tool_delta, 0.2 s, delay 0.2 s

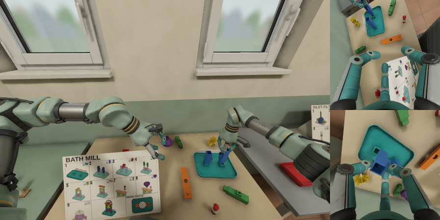R 340 521 439, -2 100 -3, -100 -1 0, 17, tips 0 -36 146, 5 4 145, -6 4 146. L -23 364 322, 57 81 14, 23 0 -97, 45, tips 0 49 146, 18 -10 147, -18 -11 146. Base. Head 12 30. Camera 687, 0 50 87, 100 0 0

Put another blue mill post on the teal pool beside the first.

R486490518508498503506t500522492i477486481m523485480 L491492473500497500501t500500500i500500500m500500500 B500500500 E500500
